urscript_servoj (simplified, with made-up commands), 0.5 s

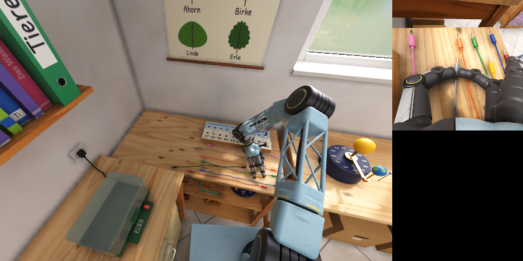R joints 23 67 27 96 113 -76 67, 623 -202 12, -40 -59 -70, -89 42 16, 4, tips 0 -16 159, 30 111 168, 0 11 161, -30 113 167. Torso joints 560. Base. Camera 21 207 933, 70 4 -72, 5 -100 0
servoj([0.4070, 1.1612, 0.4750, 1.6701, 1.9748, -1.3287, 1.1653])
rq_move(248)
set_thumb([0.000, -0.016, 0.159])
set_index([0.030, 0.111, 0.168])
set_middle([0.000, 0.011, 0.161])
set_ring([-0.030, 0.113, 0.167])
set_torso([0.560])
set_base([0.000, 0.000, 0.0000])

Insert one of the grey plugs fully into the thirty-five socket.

servoj([0.4108, 1.1365, 0.4802, 1.6872, 1.9802, -1.3303, 1.1662])
rq_move(255)
set_thumb([0.000, -0.001, 0.149])
set_index([0.030, 0.098, 0.175])
set_middle([0.000, -0.013, 0.145])
set_ring([-0.030, 0.109, 0.170])
set_base([0.000, 0.000, -0.0004])
